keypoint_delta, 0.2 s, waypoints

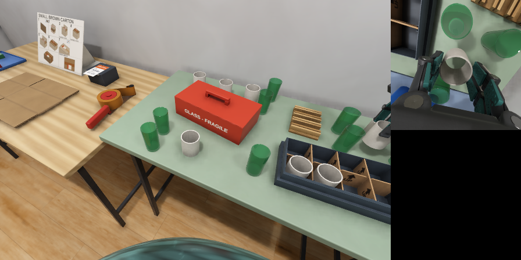R 570 374 395, 0 100 0, 39 0 92, 57. Base. Camera 497, 0 70 71, 100 0 0

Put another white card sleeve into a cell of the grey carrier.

R493457493501499504498499496
